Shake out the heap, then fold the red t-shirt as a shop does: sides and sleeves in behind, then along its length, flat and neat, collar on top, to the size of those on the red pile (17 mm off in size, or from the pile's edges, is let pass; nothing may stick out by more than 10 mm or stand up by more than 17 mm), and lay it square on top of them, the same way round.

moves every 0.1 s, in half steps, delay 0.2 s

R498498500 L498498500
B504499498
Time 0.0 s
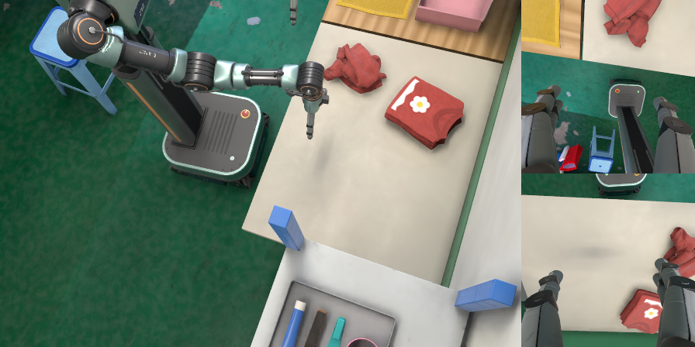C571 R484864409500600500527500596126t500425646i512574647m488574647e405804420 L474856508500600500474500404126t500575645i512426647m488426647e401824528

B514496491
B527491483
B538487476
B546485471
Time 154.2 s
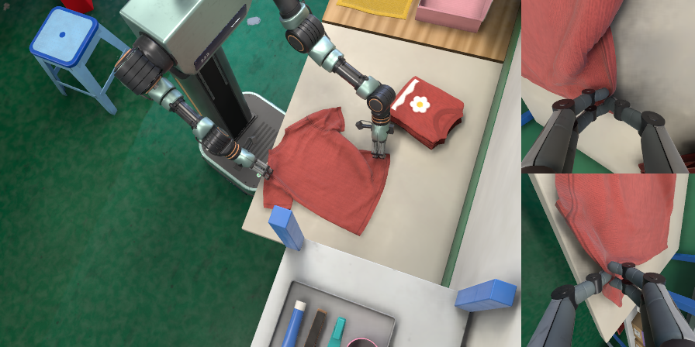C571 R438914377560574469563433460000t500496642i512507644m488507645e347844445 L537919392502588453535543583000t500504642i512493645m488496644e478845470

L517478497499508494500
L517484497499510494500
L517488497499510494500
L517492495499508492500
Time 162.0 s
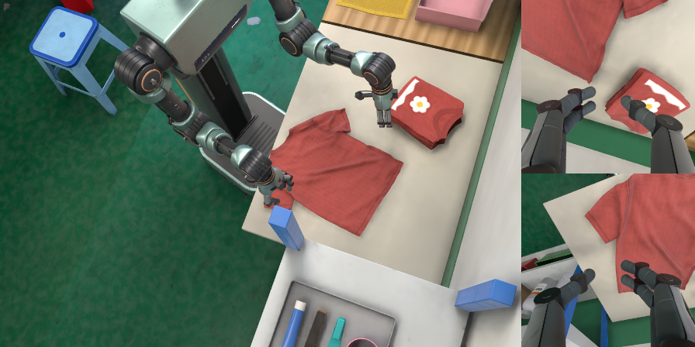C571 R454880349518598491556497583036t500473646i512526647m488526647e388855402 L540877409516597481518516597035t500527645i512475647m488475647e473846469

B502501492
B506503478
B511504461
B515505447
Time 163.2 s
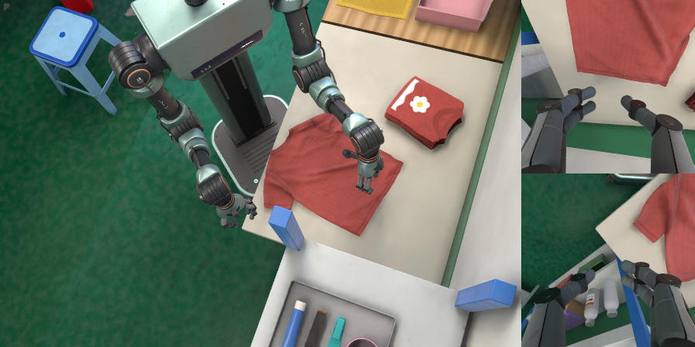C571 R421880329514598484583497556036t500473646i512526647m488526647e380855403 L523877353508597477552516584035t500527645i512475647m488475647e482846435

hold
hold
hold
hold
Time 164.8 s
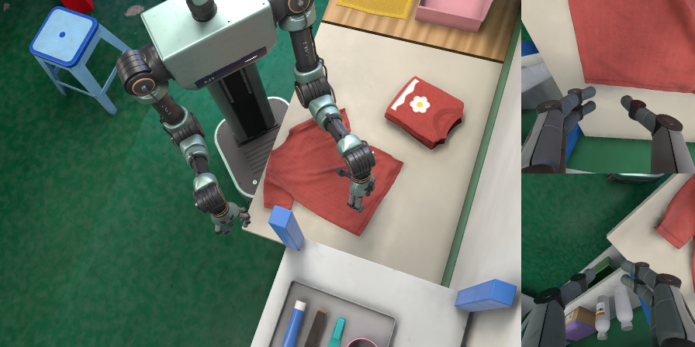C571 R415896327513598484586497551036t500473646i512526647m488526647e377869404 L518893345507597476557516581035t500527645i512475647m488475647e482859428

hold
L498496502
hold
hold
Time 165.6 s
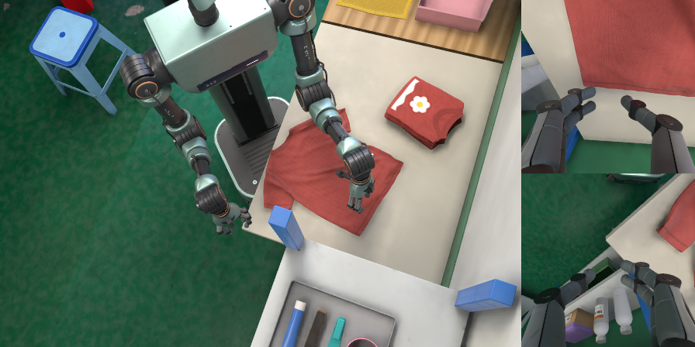C571 R416899328514598484585496553036t500473646i512526647m488526647e378874403 L518896345507597476557516581035t500527645i512475647m488475647e482865427

R536502528508470491500 L488510472507498495500
R538504530510466489500t500501500m500499500 L487512469507496495500
R538506530510466489500i500499500 L487512469509496495500t500499500
R538506530510464489500 L487512469509496495500i500501500m500501500
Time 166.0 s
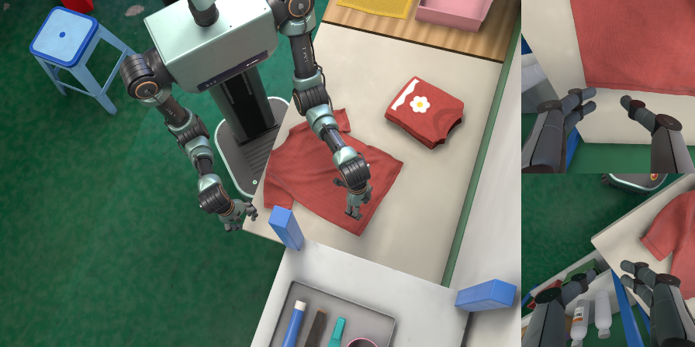C571 R423899333521597492574489567034t500474646i512525647m488525647e380874404 L516898340509598481556510582034t500526645i512475647m488475647e480862422

R534508528510466489500i500499500m500499500 L488514474509498497500
R532510526510466487500t500501500 L490514476509498497500i500502500
R530510525510464487500i500499500 L491514478507496495500t500499500i500501500
R527510523510464489500 L491514480507496495500m500501500
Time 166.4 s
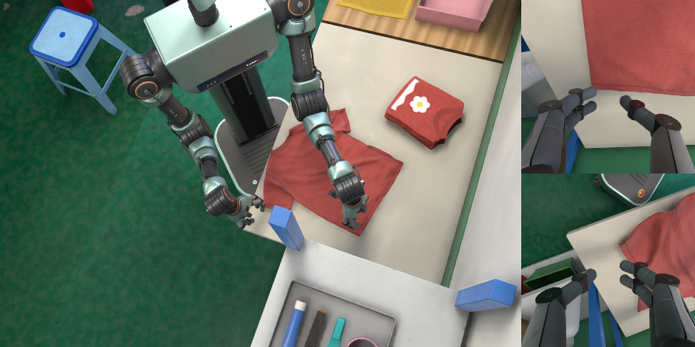C571 R431901339529595506553478582032t500475646i512524646m488524647e383873404 L513902333512599489554503584032t500525645i512476647m488476647e479856415

R523510520510466489500i500499500m500499500 L491516482509498495500
R519512519510466489500t500501500 L492514485509498495500i500501500
R516514517510464487500i500499500m500499500 L494516489509496495500t500499500
R514514516510466487500 L495516491507496497500t500499500m500501500
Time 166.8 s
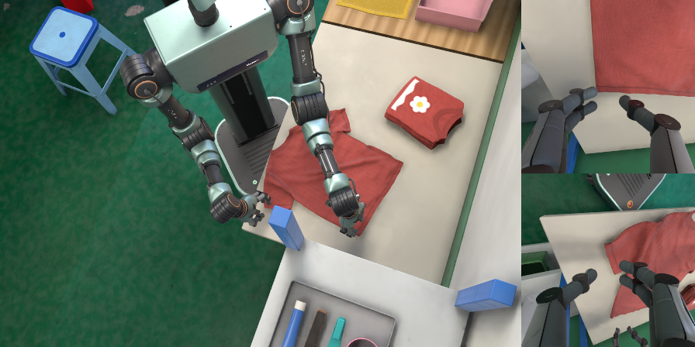C571 R437904344533592521528469591031t500476646i512523646m488523647e385872401 L512905329516599495552495585030t500524645i512477647m488477647e479851409

R508514513510470491500i500499500m500499500 L497516495507498497500
R506514511507474493500 L498516500507498497500
R504516511 L500516502
R502516512500496498500 L499516504
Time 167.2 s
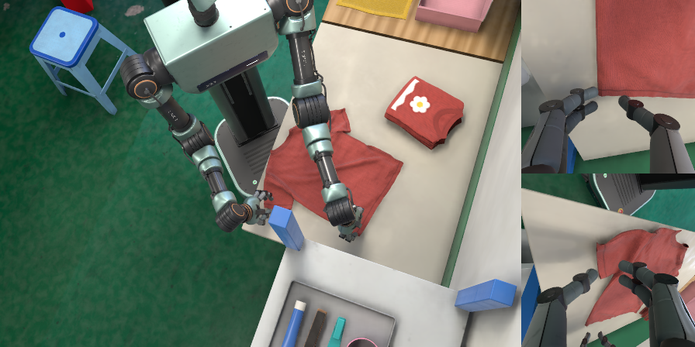C571 R439907347533587536503461592029t500476646i512523646m488523647e386871397 L511909327519598502550489586029t500523645i512478647m488478647e481845404

R502518512 L499518504
R502522511 L499518504
R500524510 L499520504
R501526508 L499520504
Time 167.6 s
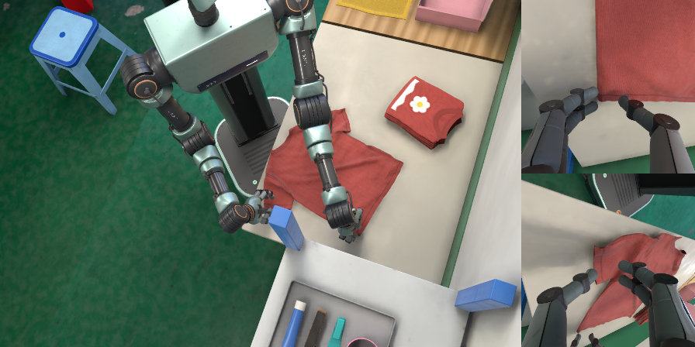C571 R440911349533586538498460592029t500476646i512522646m488522647e386871397 L511913327520598503550488586028t500523645i512478647m488478647e482842402

R501522506 L500516502
R501520504 L500514502
R500514502 L499510504
R500508502 L499504504
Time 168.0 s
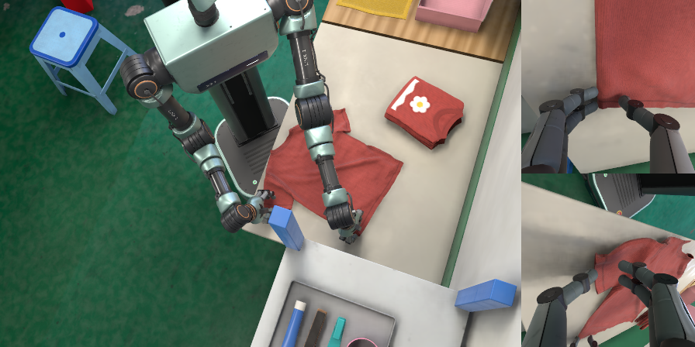C571 R440917350533586539498460592029t500476646i512522646m488522647e386872399 L511918327519598502550488586028t500523645i512478647m488478647e483841401

L499504504
hold
hold
Li500498501
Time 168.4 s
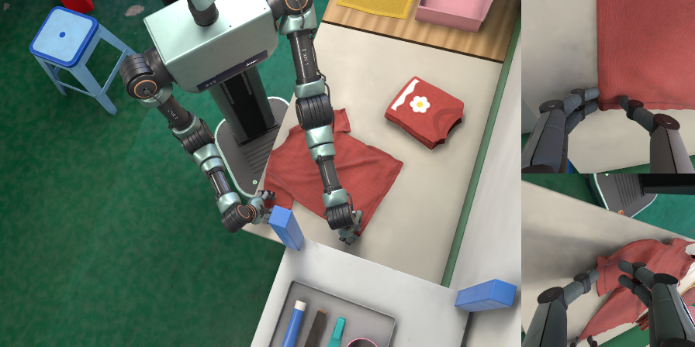C571 R440918350533586538498461592027t500478645i512522646m488522647e385872399 L511919327519598502550489586028t500523645i512479646m488478647e484839400

Rt500501501i500497500m500497500 Lt500497500i500501501m500503500
Rt500503499i500497499m500496499 Lt500495499i500503500m500504499
R499506504t500510497i500491498m500491498 Lt500488496i500508498m500510497
Rt500517493i500486495m500485495 Lt500481493i500514496m500515495
R500502502t500521490i500482493m500482493 Lt500482492i500515495m500515495
R500500502t500515493i500487495m500487495 L499500506t500487495i500512496m500512496
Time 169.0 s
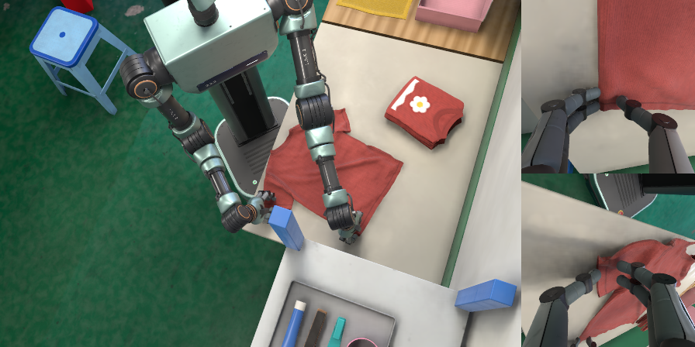C571 R440918350533586538498460592018t500483644i512519646m488518646e385872399 L511919326519598502550489586019t500518644i512483645m488482646e484839400

R498500502t500503501i500496500m500496500 Lt500492497i500509497m500509497
R498500502t500495504i500503503m500502502 Li500509498
R500500502t500497504i500502503m500500502 Lt500491496i500509497m500509497
R500500502t500499502i500500501 Lt500490496i500510496m500509497
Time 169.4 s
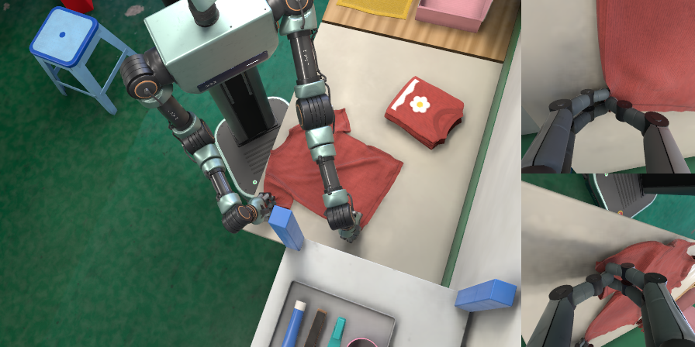C571 R440919350533586538498460592000t500499638i512505641m488506642e385872399 L511920327519598503550488586000t500504639i512493643m488494642e484839400

Rt500501501i500498500m500498500 Lt500488495i500511495m500510496
Rt500502499i500497499m500497499 Lt500488494m500511495
Rt500503499m500496499 Lt500487494i500513495m500512495
Ri500497499 Lt500487493i500513494
Ri500497500 Lt500486493i500514494m500513495
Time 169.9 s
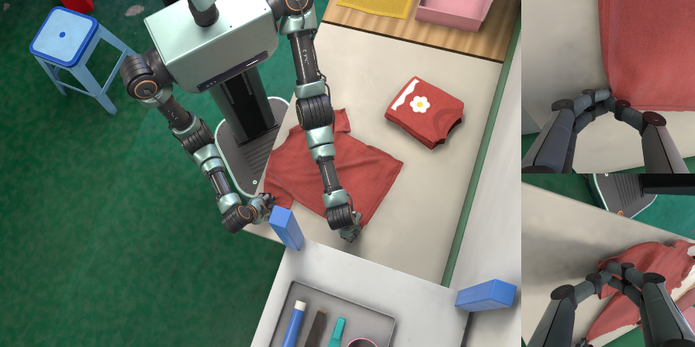C571 R440920350533586538498460592000t500497641i512506644m488505644e385872399 L511920327519598502550488586000t500504641i512495644m488495644e484839400

Lt500486492m500513494
hold
Rt500503499i500497499m500496499 Lt500490495i500511496m500509496
R500496502502500500500 L499496504t500495498i500506498m500505498
R500492502i500497499 L499494504498500500500t500497499i500505498m500503499
R501484504504502499500t500504499 L501490504498500502500t500495498i500506497m500505498
R501476506504504499500 L501486506496500501500t500494498i500507497
R503470509506506499500i500496499 L503484509495502503500t500493497
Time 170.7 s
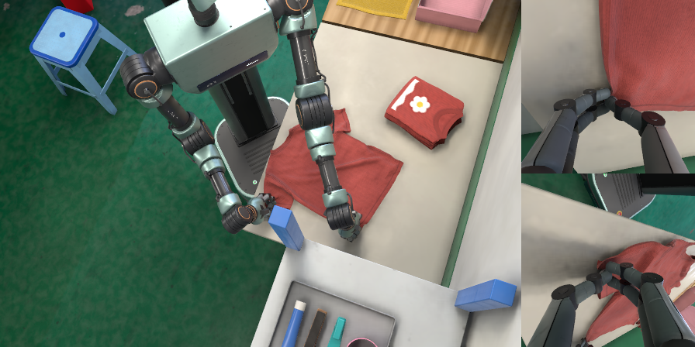C571 R440919350533586539498459591000t500497642i512505644m488505645e385872399 L511919327519598502550488586000t500504642i512495645m488496644e484840401

R504468511507506497500t500507497i500494497m500493497 L502482511493502503500i500508497m500507497
R504468513505510495500t500510495i500491496m500491496 L505482509491502505500t500492496i500509496
R501480508t500512494i500490495m500489495 Lm500508497
Rt500510495i500491496m500491496 L501496504498500502500t500491496i500510496
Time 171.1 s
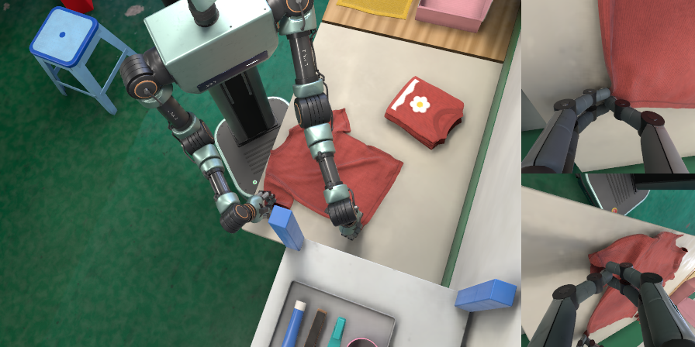C571 R441913352536584541501455589000t500497642i512505645m488505645e385872399 L512916328517598498551492586000t500504642i512495645m488496645e482846405

R500498502500500498500t500511494i500490495m500489495 L500498502t500490495m500509496
Rt500513492i500488494m500487494 Li500510495
Rt500515491i500486494m500486493 Lt500489494i500511494m500510495
Ri500487494 Lt500488494i500512494
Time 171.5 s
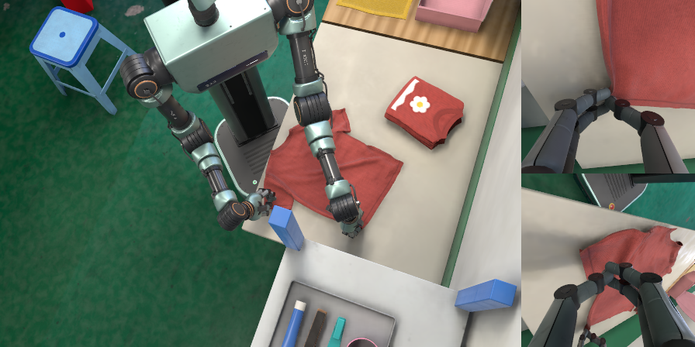C571 R441911353539583541503454589000t500499642i512504644m488504645e384872400 L512915328516599496551496586000t500504643i512495646m488496645e482848407

R500498502498500500500t500507496i500493497m500493497 L499496504498500502500m500511495
R500498502496498499500t500494502i500504501m500504501 L501494506493502505500t500487493
R500496502494498501500t500484503i500512502m500512502 L505492509489504508500t500488494i500513494
R502496502494496501500t500487503i500510502m500510502 L506488511484504512500t500488493m500509495
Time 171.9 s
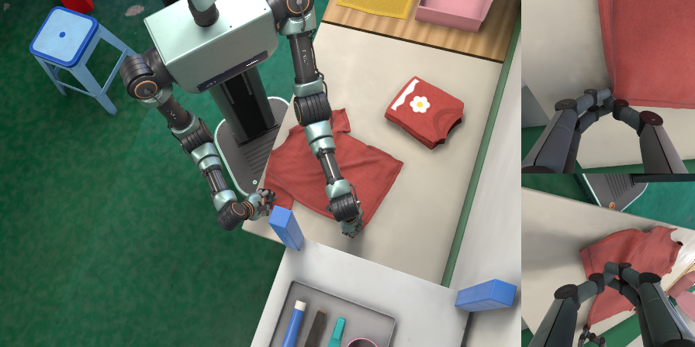C571 R441911353539583540503455589000t500499642i512503645m488503645e384872400 L512915328514599495551497586000t500502642i512495645m488499644e482849408

R502496502492496501500t500485502i500513501m500513501 L508488513484504514500t500487493i500514493
R502496500490496500500t500494501i500506500m500506500 L508488513484504514500m500510495
R502496502490496500500t500492501i500509500m500509500 L506490511482504513500t500486492i500515493
R500498502492496501500i500506500m500506500 L504490511484504512500i500515492m500511494
